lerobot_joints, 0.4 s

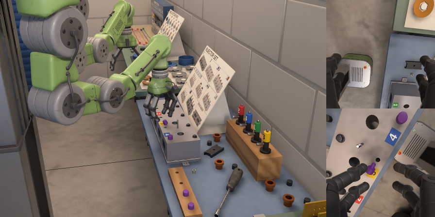R joints -48 -8 72 45 125 142 -37, 376 134 135, 0 0 -100, -86 -51 0, 42, tips 19 -29 146, 18 29 146, -18 29 147, -18 -29 146. L joints 60 -11 85 43 111 158 -124, 295 570 200, 0 0 -100, 100 9 0, 126, tips 18 74 147, 18 -74 147, -18 -74 147, -18 74 147. Torso joints 739. Base. Camera 185 -1029 682, 16 90 -41, 98 -18 -2
{"right_j1.pos": -48.1, "right_j2.pos": -7.9, "right_j3.pos": 72.2, "right_j4.pos": 45.3, "right_j5.pos": 125.0, "right_j6.pos": 141.6, "right_j7.pos": -37.3, "right_grip.pos": 34, "right_thumb_x.pos": 18.5, "right_thumb_y.pos": -29.1, "right_thumb_z.pos": 146.5, "right_index_x.pos": 18.4, "right_index_y.pos": 29.4, "right_index_z.pos": 146.4, "right_middle_x.pos": -18.4, "right_middle_y.pos": 28.7, "right_middle_z.pos": 146.7, "right_ring_x.pos": -18.4, "right_ring_y.pos": -28.8, "right_ring_z.pos": 146.3, "left_j1.pos": 60.1, "left_j2.pos": -11.4, "left_j3.pos": 85.0, "left_j4.pos": 43.1, "left_j5.pos": 111.1, "left_j6.pos": 158.4, "left_j7.pos": -124.2, "left_grip.pos": 100, "left_thumb_x.pos": 18.4, "left_thumb_y.pos": 74.0, "left_thumb_z.pos": 146.6, "left_index_x.pos": 18.4, "left_index_y.pos": -74.1, "left_index_z.pos": 146.5, "left_middle_x.pos": -18.4, "left_middle_y.pos": -74.1, "left_middle_z.pos": 146.5, "left_ring_x.pos": -18.4, "left_ring_y.pos": 74.1, "left_ring_z.pos": 146.5, "t1.pos": 739.1, "forward.pos": 0.0, "left.pos": 0.0, "turn_left.pos": 0.0}

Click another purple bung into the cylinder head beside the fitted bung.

{"right_j1.pos": -47.8, "right_j2.pos": -6.3, "right_j3.pos": 71.4, "right_j4.pos": 44.5, "right_j5.pos": 125.2, "right_j6.pos": 141.3, "right_j7.pos": -37.4, "right_grip.pos": 34, "right_thumb_x.pos": 18.5, "right_thumb_y.pos": -29.4, "right_thumb_z.pos": 146.9, "right_index_x.pos": 18.4, "right_index_y.pos": 29.4, "right_index_z.pos": 146.3, "right_middle_x.pos": -18.4, "right_middle_y.pos": 28.1, "right_middle_z.pos": 146.7, "right_ring_x.pos": -18.4, "right_ring_y.pos": -29.7, "right_ring_z.pos": 146.4, "left_j1.pos": 60.1, "left_j2.pos": -11.5, "left_j3.pos": 85.2, "left_j4.pos": 43.1, "left_j5.pos": 111.0, "left_j6.pos": 158.5, "left_j7.pos": -124.3, "left_grip.pos": 100, "left_thumb_x.pos": 18.4, "left_thumb_y.pos": 74.0, "left_thumb_z.pos": 146.6, "left_index_x.pos": 18.4, "left_index_y.pos": -74.1, "left_index_z.pos": 146.5, "left_middle_x.pos": -18.4, "left_middle_y.pos": -74.1, "left_middle_z.pos": 146.5, "left_ring_x.pos": -18.4, "left_ring_y.pos": 74.1, "left_ring_z.pos": 146.5, "t1.pos": 739.1, "forward.pos": 0.1, "left.pos": -0.1, "turn_left.pos": 0.0}
